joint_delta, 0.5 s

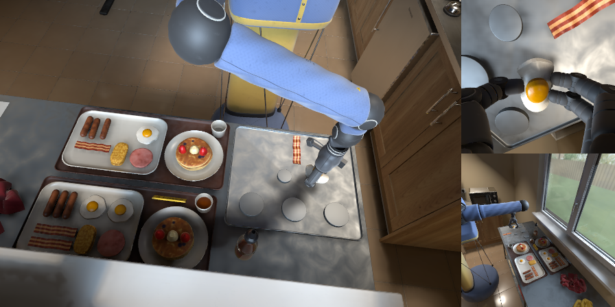R joints 92 6 -113 97 -67 0 40, 665 130 53, -1 1 -100, -77 64 1, 34, tips 0 -30 160, 15 26 161, -15 27 161. Torso joints 752. Base. Camera 1116 -227 938, -51 6 -86, -1 100 7

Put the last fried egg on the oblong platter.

R511507506514494508506485t500503499i500498499m500498499 T502 B500500500
